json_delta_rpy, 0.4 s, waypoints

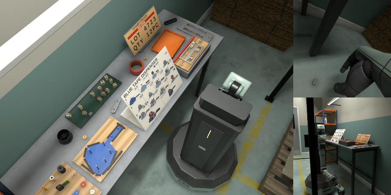R 557 118 184, 0 0 -100, 78 62 0, 21, tips 19 28 149, 20 84 150, 8 52 89, -13 48 80. Base. Camera -799 -36 2296, 40 29 -87, 55 -83 -2

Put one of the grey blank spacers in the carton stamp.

{"arm": {"position": {"x": -0.9, "y": 9.5, "z": -101.1}, "rotation": {"roll": 12.7, "pitch": 10.7, "yaw": 4.7}, "thumb": {"thumb_x": 0.1, "thumb_y": -0.2, "thumb_z": 0.0}, "index": {"index_x": -0.2, "index_y": 0.3, "index_z": 0.0}, "middle": {"middle_x": -0.1, "middle_y": -0.1, "middle_z": 0.0}, "ring": {"ring_x": 0.0, "ring_y": -0.4, "ring_z": -0.7}}}
